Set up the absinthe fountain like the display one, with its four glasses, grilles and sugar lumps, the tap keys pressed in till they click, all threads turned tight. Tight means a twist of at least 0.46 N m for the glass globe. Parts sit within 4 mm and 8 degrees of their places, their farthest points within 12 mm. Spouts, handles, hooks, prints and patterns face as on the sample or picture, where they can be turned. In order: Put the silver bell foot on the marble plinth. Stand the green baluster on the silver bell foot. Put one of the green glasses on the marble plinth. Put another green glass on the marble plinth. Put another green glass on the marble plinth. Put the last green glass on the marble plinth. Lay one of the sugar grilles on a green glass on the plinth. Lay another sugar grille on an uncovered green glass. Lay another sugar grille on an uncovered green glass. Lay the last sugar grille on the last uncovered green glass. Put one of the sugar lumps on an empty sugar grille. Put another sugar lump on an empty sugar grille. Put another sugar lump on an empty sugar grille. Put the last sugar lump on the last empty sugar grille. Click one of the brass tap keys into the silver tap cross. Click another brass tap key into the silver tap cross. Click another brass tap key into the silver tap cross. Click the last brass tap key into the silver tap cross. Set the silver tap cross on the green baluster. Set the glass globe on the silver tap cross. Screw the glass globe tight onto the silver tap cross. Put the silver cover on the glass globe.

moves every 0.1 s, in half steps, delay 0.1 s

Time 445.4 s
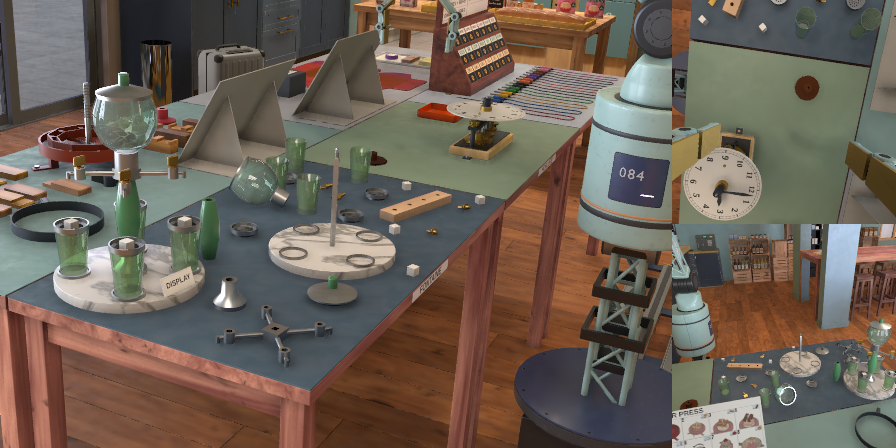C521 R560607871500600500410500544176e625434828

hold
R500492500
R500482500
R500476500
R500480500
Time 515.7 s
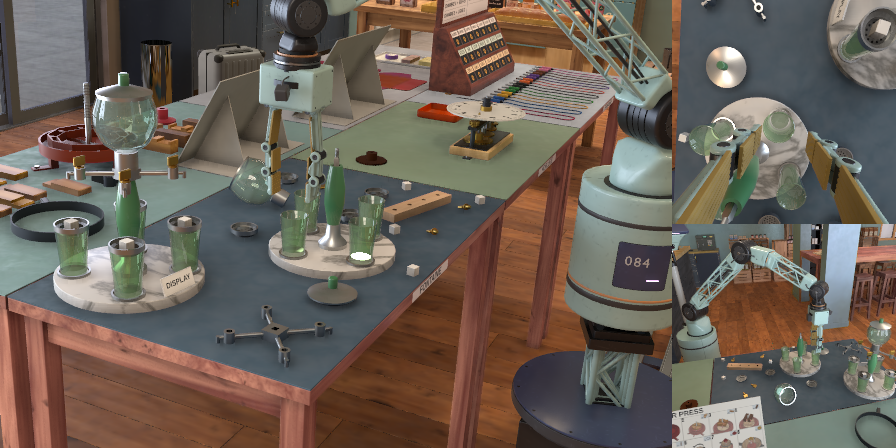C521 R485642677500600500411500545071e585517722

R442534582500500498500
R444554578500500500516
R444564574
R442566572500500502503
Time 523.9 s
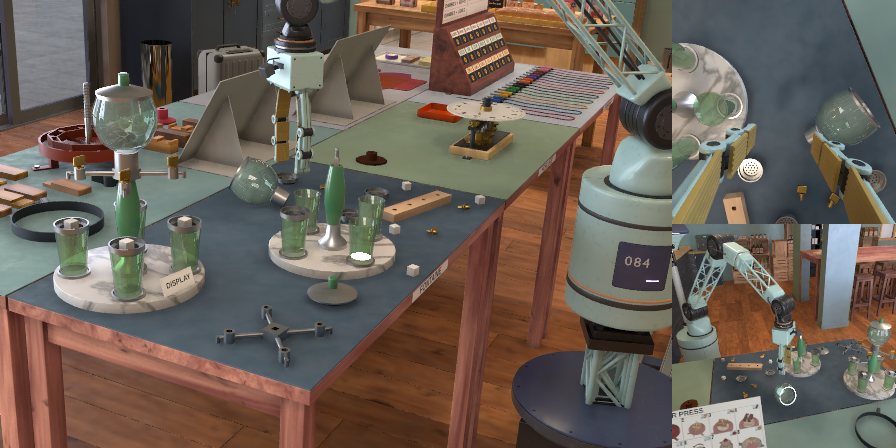C521 R482649741500600499451501587088e584507758

R492514606
R494514606
R492518606
R492520608
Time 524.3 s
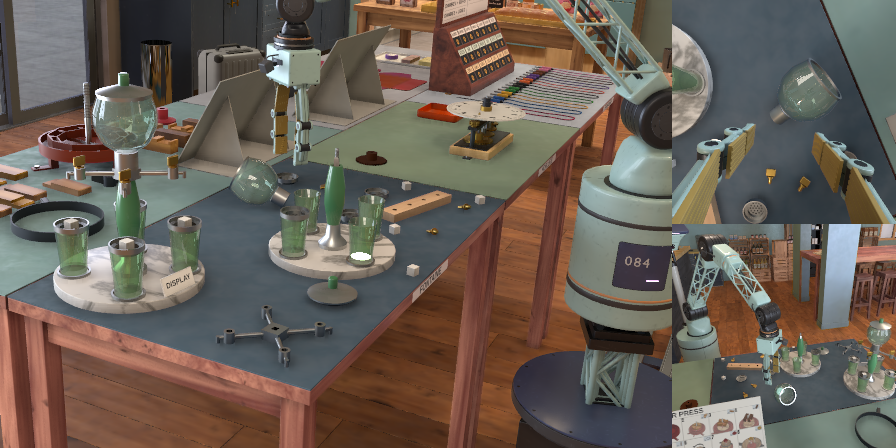C521 R480652763500600498451501587091e582508770

R492524606
R494526602
R494534600
R493542592
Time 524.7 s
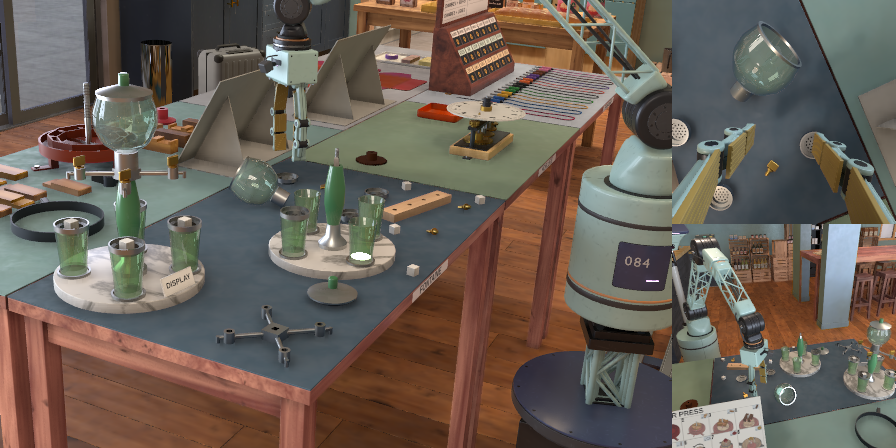C521 R479656786500600499451501587090e579511782

R493546566
R495540538
R499528516
R500514504
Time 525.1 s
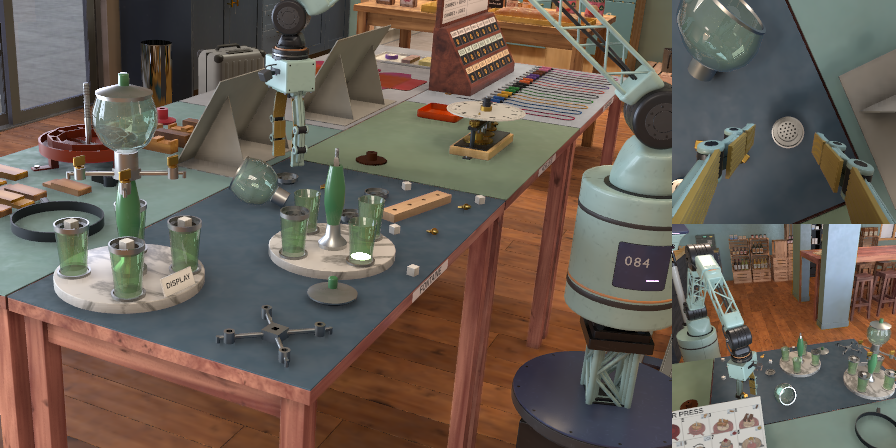C521 R478665801501600498451502587090e575516790

R500504498
hold
hold
R500498500500502500500
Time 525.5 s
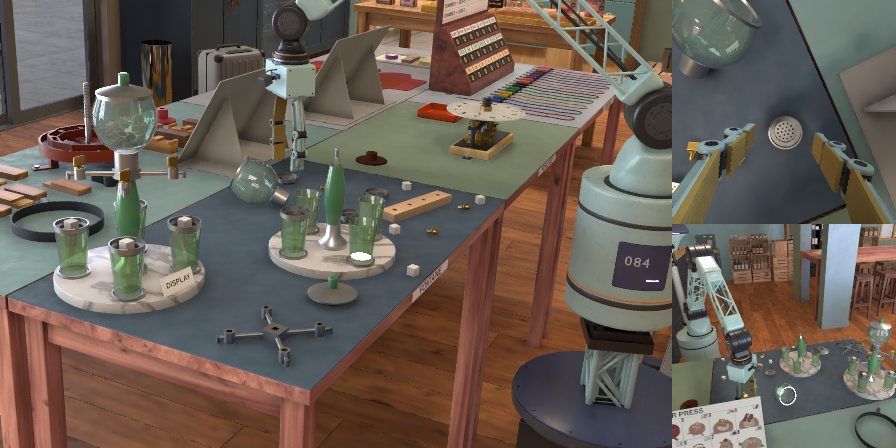C521 R478667801500600500451500587090e575516790

R500500500
hold
hold
hold
R498512500
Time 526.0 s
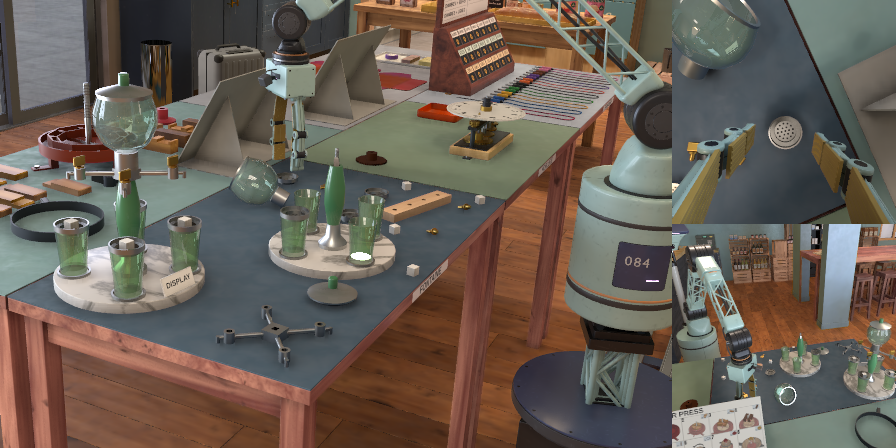C521 R478667801500600500451500587090e575517790

R498524502
R498534502
R500534502
R500530500
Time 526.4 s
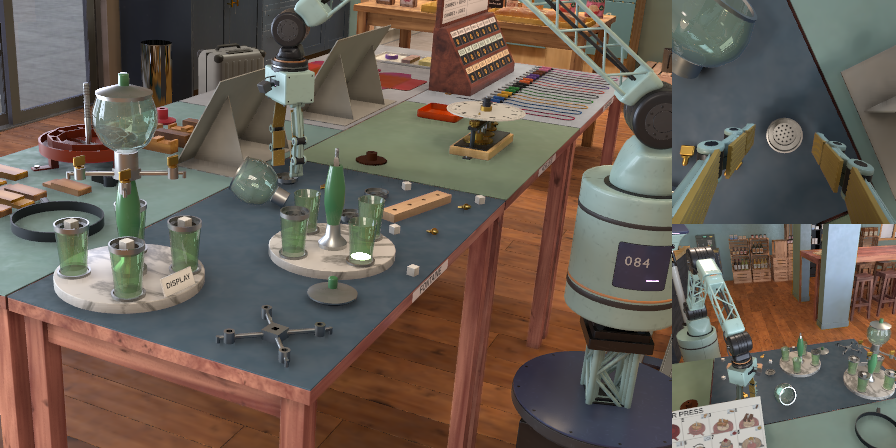C521 R477672801500600500451501587090e573519790

R500522500
R500510500
hold
hold
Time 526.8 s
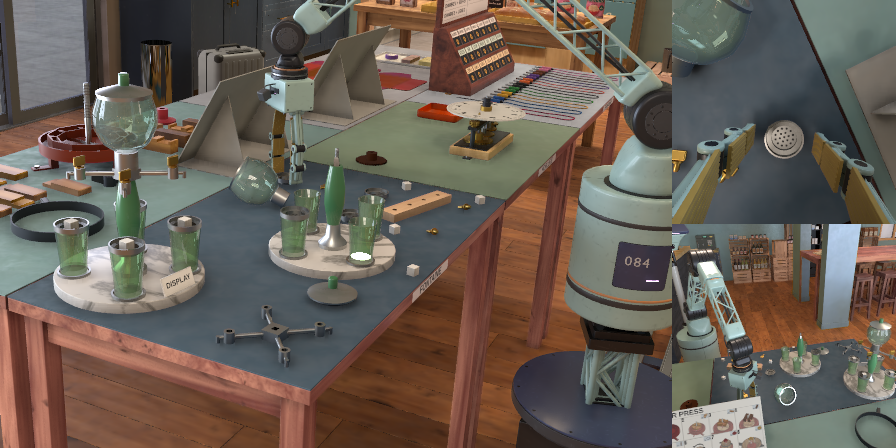C521 R477676802500600500451500587090e571521790

hold
R500500500502500500466
hold
hold
hold
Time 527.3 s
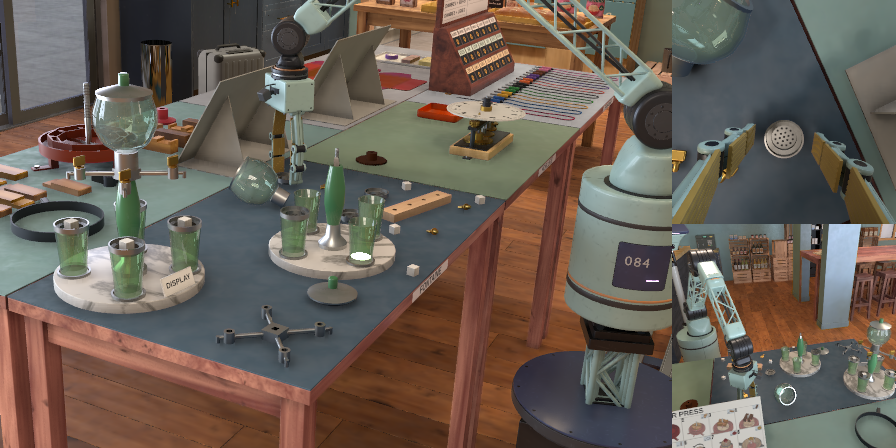C521 R477676801500600500451500587085e571521790

hold
hold
hold
hold
R502480494
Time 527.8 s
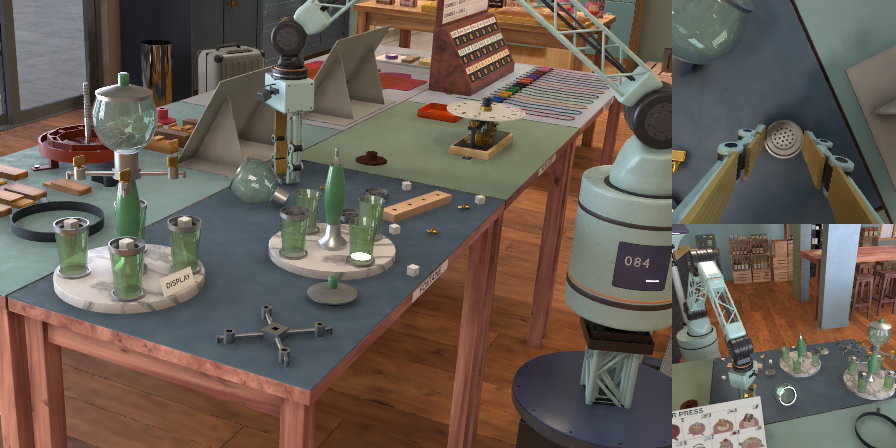C521 R477676802500600500451500587058e571521790

R503460482
R512446451
R518450423
R521454405
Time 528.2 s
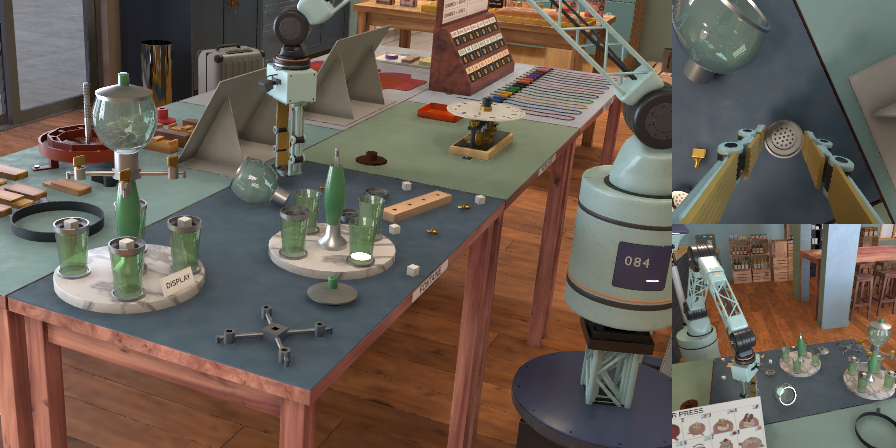C521 R479668795500600500451500587058e574516787

R520456399
R520460397
R520460397498502498500
R518462397
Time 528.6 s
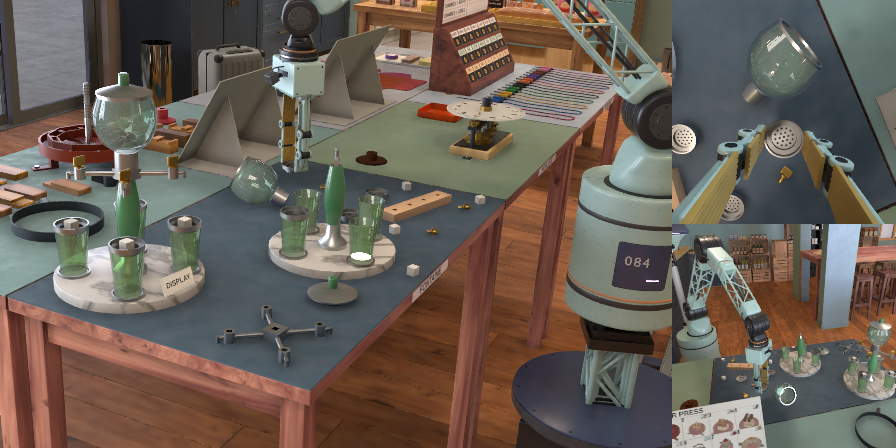C521 R483659773499600501452498587058e581509775

R518464397
R518468395
R516468395
R516470393498502500500
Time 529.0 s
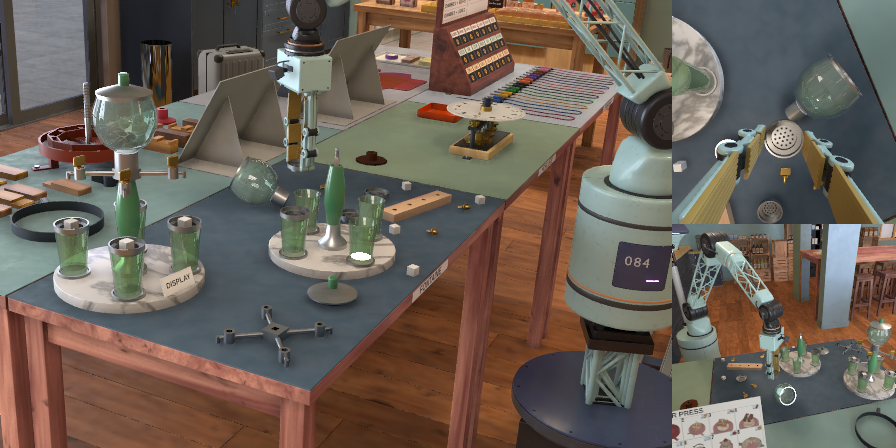C521 R487652751500600501452499588058e586504763

R516472393
R514476393
R512478393
R512486393
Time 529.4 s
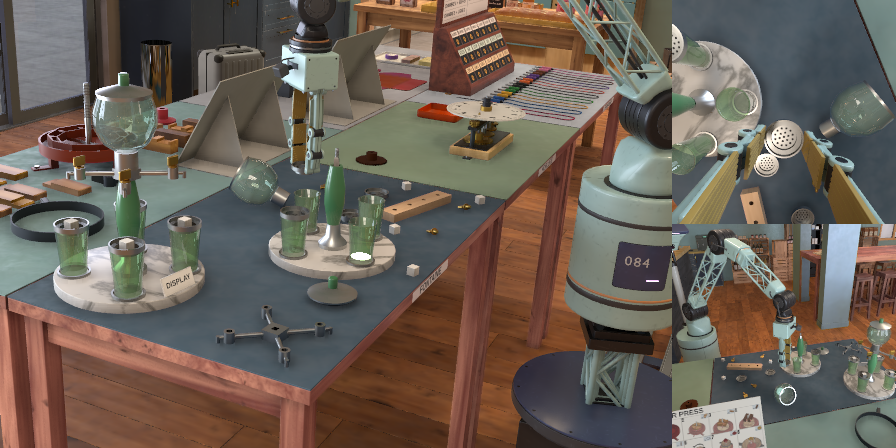C521 R490646729499600502453498588058e590502752

R510494396498502498500
R508508418
R504516444
R502516472
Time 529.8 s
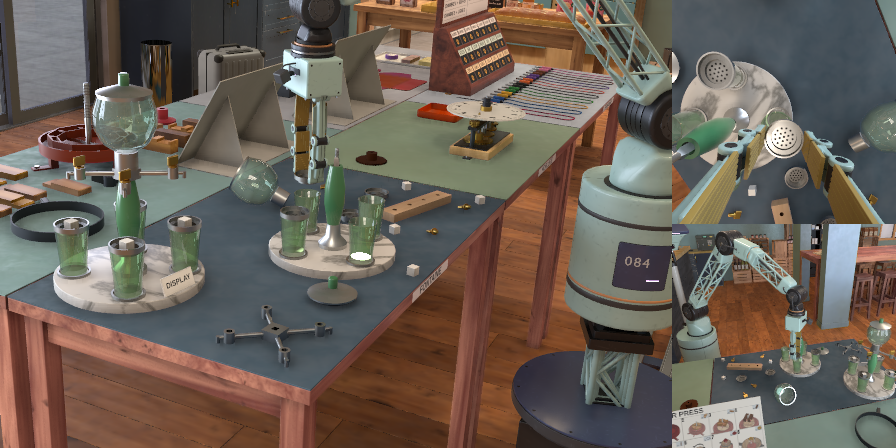C521 R493646708500600502454498589058e591505739

R501510490
R500504500
hold
hold
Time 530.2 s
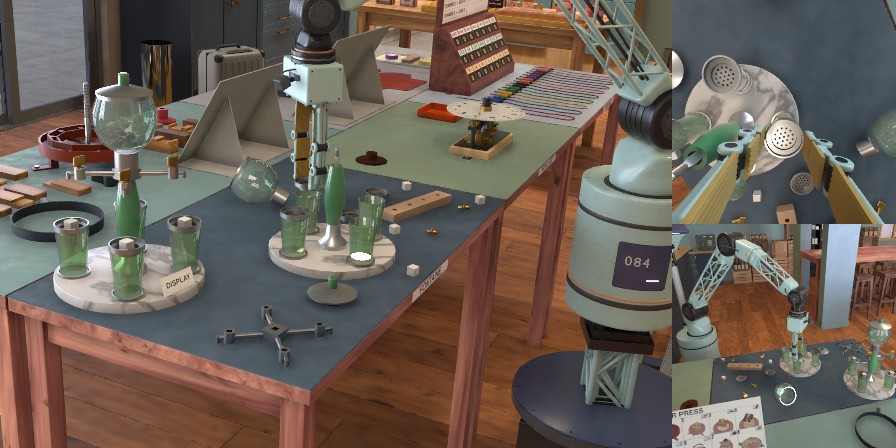C521 R493647707500600501454499589058e590506739

R500500502
hold
hold
R500508500498500500500
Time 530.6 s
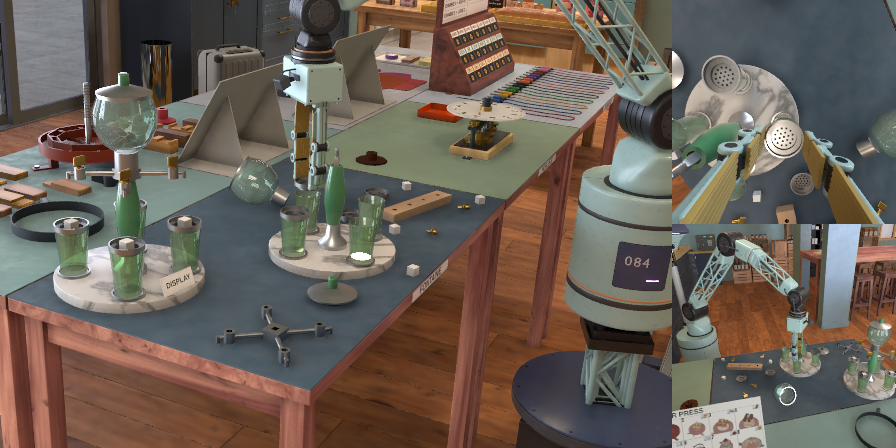C521 R493647707500600501454499589058e590506739

R498516500
R498520500
R500518500
R500514500
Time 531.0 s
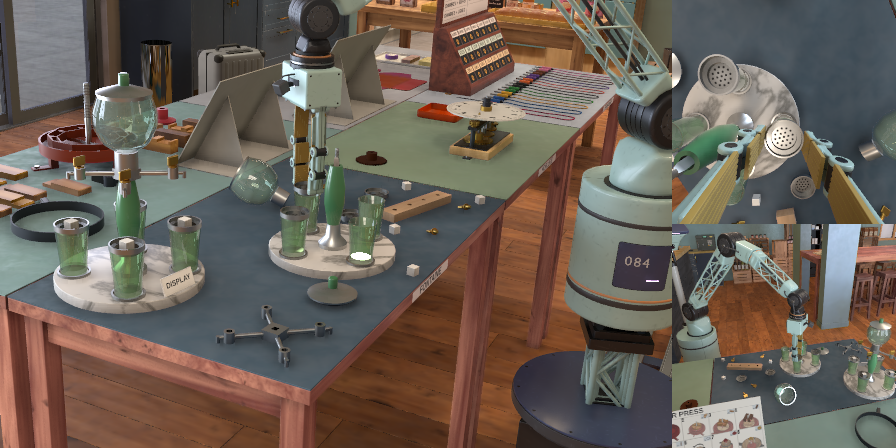C521 R492650707501600500454500589058e589507739

R500510500500500502500
R500506500
hold
hold
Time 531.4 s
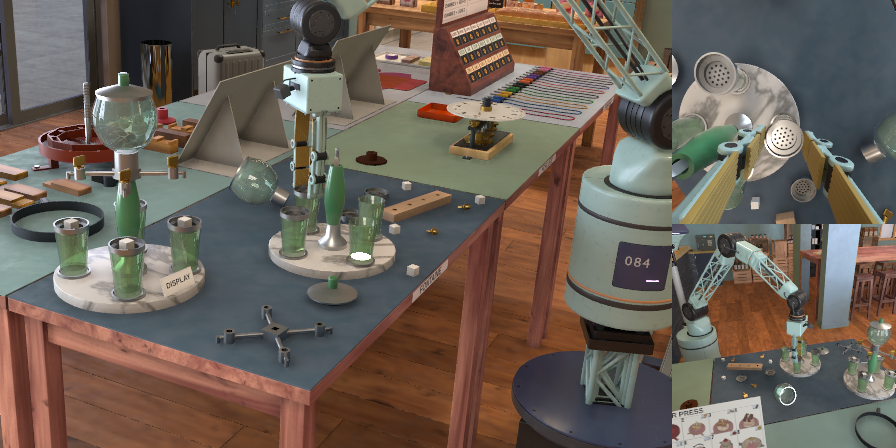C521 R492652707500600500454500589058e589507739

R500502500500500500513
hold
hold
hold
hold
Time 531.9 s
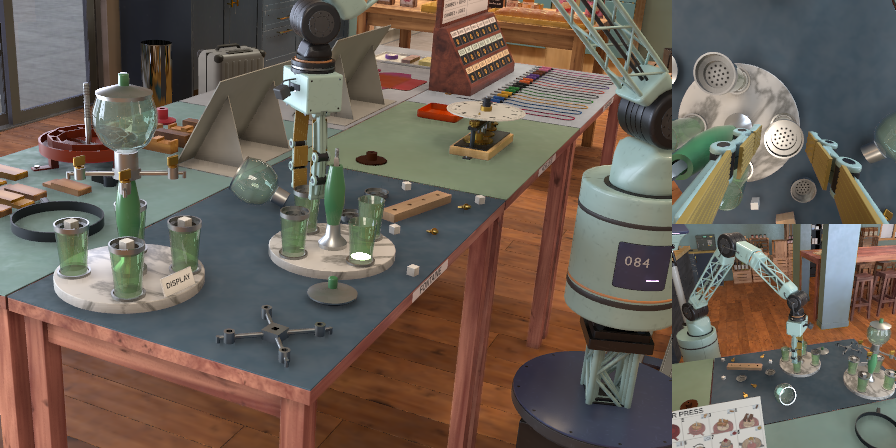C521 R492653707500600500454500589071e589507739

hold
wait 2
R504480504
R509464515500500500503
R527466544
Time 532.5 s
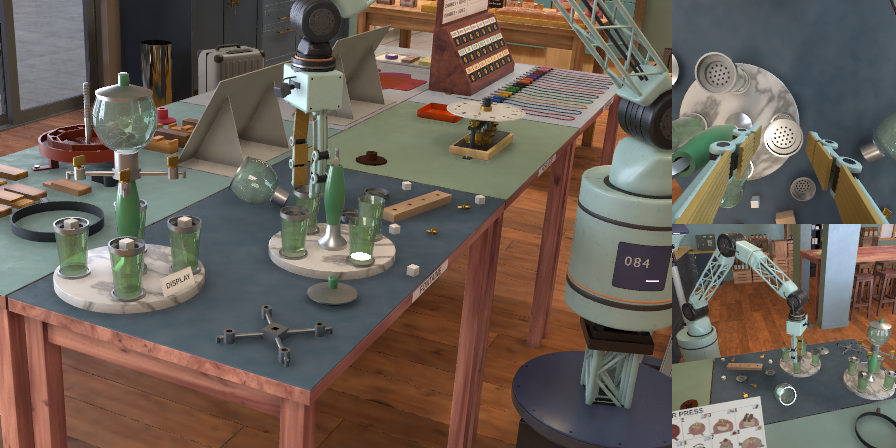C521 R493650708500600500454500589072e589506739

R543488571500500500506
R553506588
R555516591500500498504
R555526593
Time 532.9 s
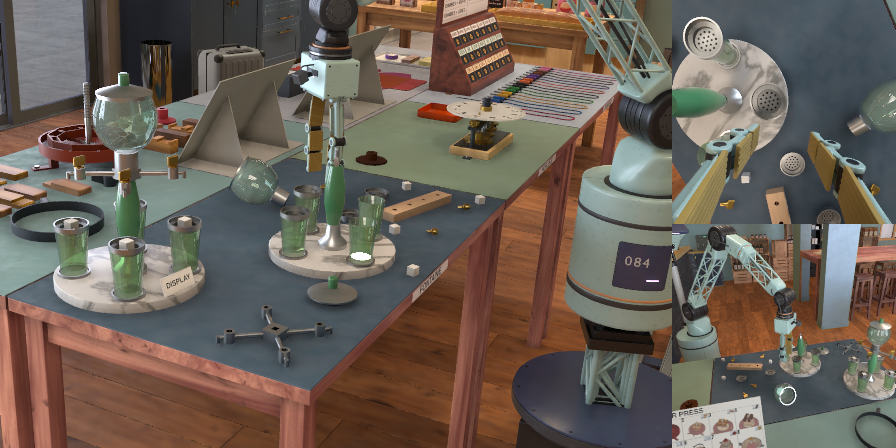C521 R503649725499600499454500589081e598496750

R553526592502500498505
R553526592
R551526590502500498504
R551528590
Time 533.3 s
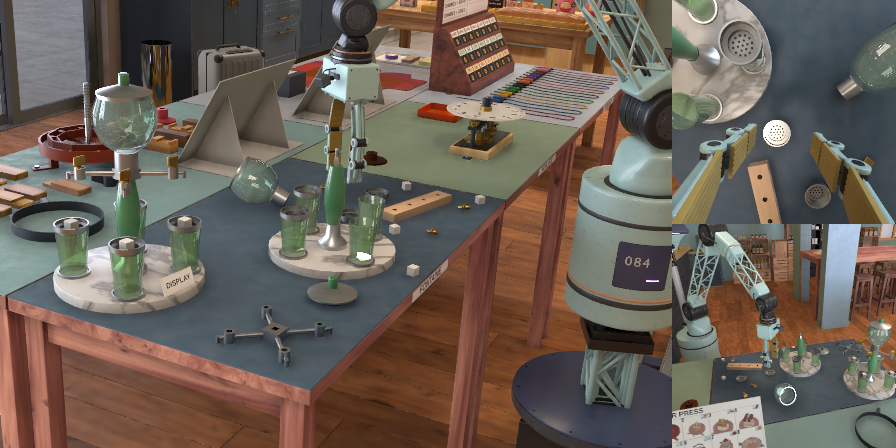C521 R513654742499600499454500589089e601492757

R551528592
R551528592
R551530590
R549528588
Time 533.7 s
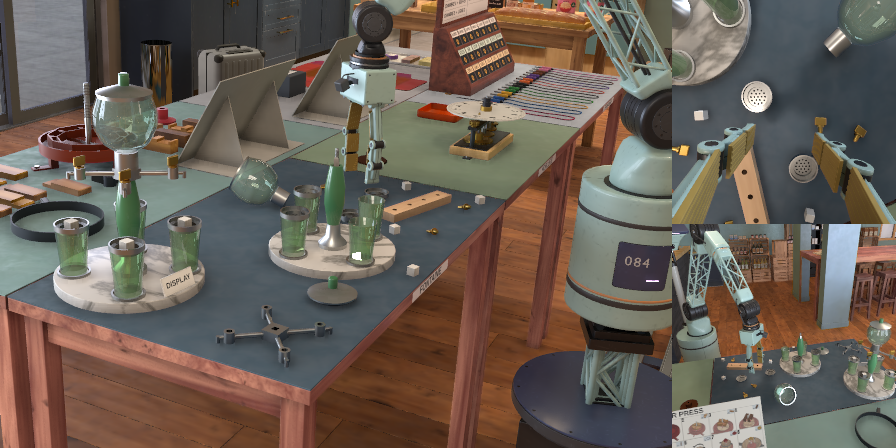C521 R525661764499600499454501589090e605489770

R546526584
R535526567
R525522544
R512516523
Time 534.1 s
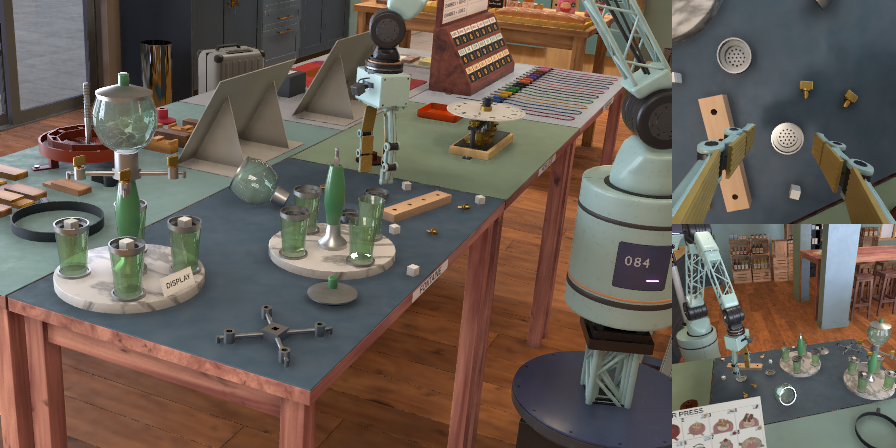C521 R533666777499600498454501589090e606488776

R503508508
R498504500
hold
hold
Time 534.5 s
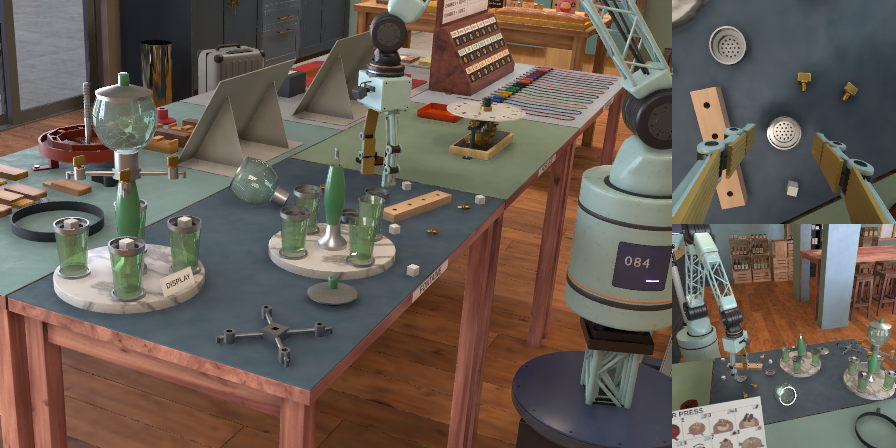C521 R534668779500600500454500589090e605489777

hold
R500520500
R500538500
R500546500500500498500
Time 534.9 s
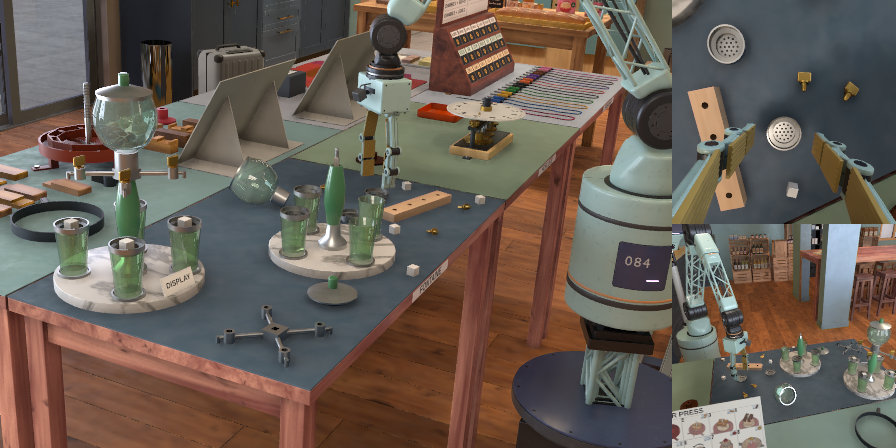C521 R534670779500600500454500589090e604489777

R500534500
R498520500
hold
R502500500
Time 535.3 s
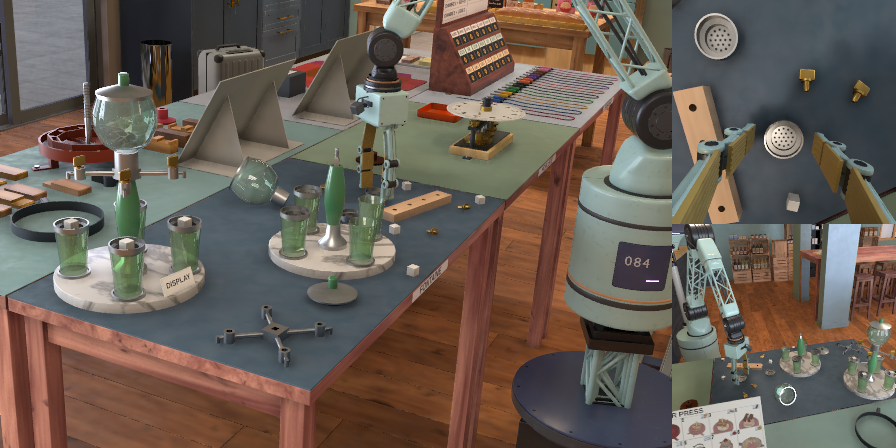C521 R533676779501600500454500589090e598493777

hold
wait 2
R500500500500500500467
hold
hold
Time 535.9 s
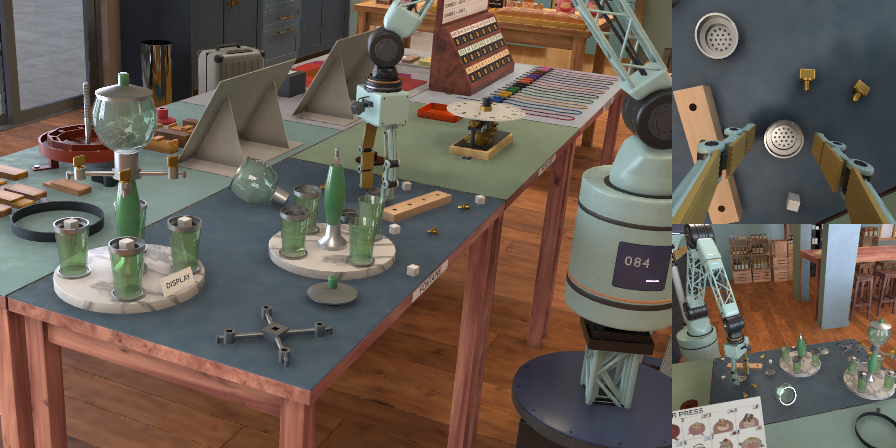C521 R534676779500600500454500589090e599493777

hold
hold
hold
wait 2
R498482496
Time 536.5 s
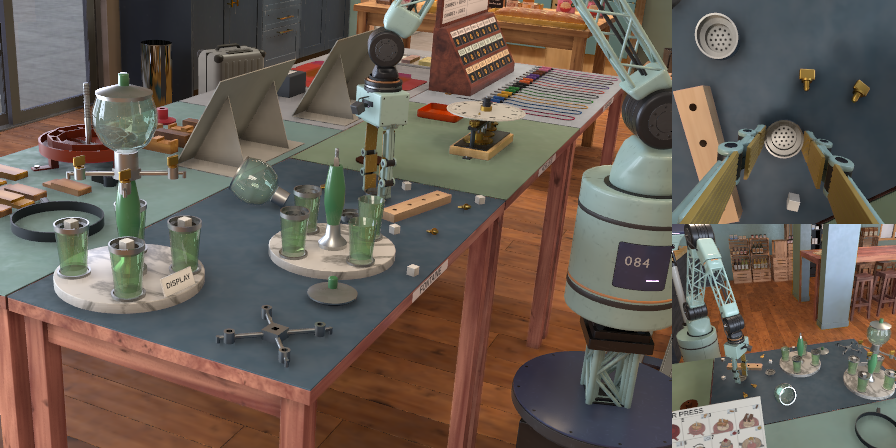C521 R534676779500600500454500589058e599493777

R497462486
R493446459500498500500
R487442431500496500500
R487446413500492500500
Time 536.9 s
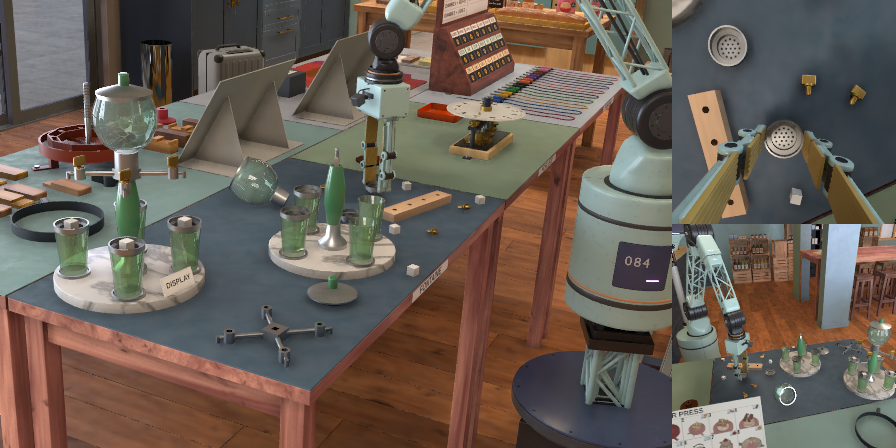C521 R533669775500600500453500588058e603490775

R487450407500490500500
R485454405498488500500
R487456403498488498500
R487458403498490500500
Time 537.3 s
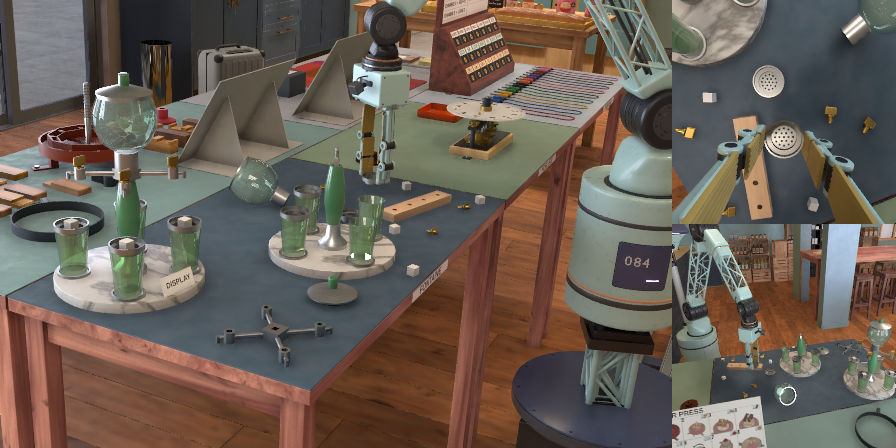C521 R530658756500600501448499585058e609486765

R490462401498490500500
R490464399496488500500
R490468399496488500500
R492470399496490500500
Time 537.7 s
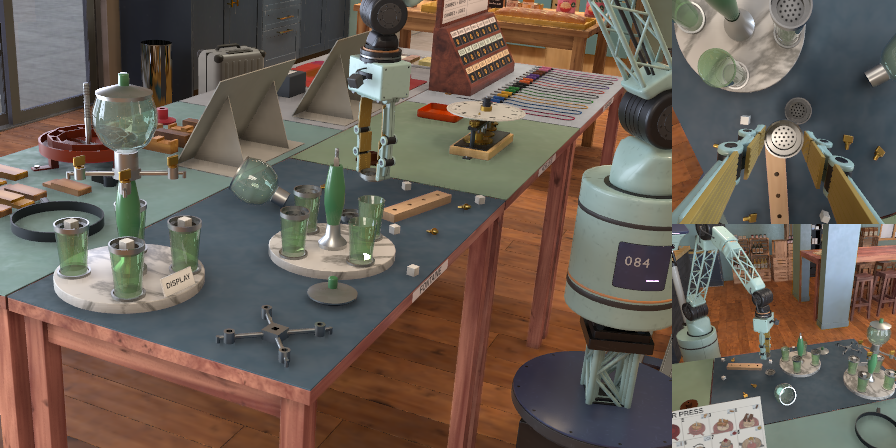C521 R528650735500600502441499581058e612486754

R494474397496490500500
R494482397496490500500
R496492401496492500500
R498508424
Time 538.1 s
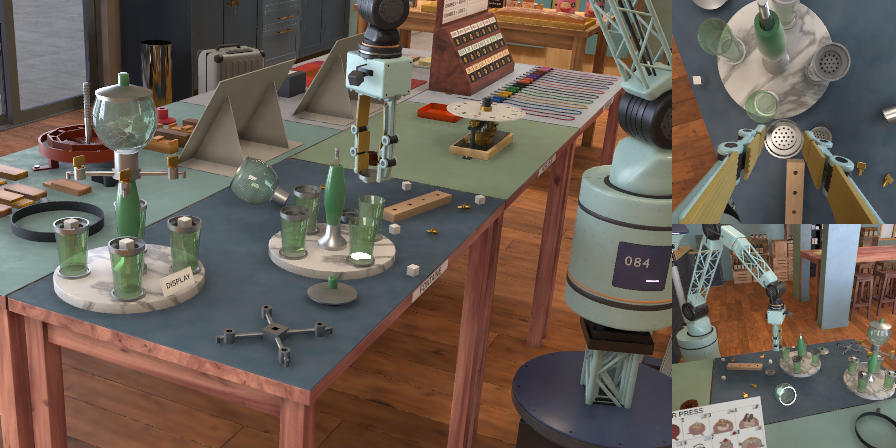C521 R526644713500600501435499576058e613487744

R498518450496498500500
R500518478
R498510494
hold
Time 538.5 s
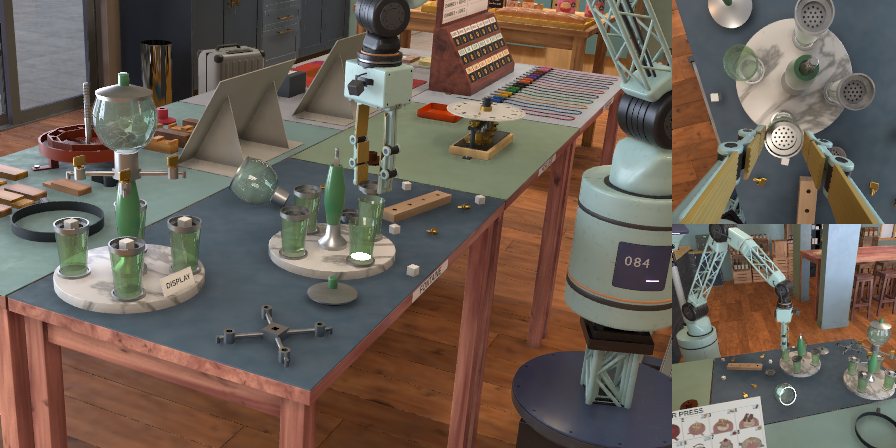C521 R526646701501600501433500575058e611490738

hold
hold
R502510500
R502518500
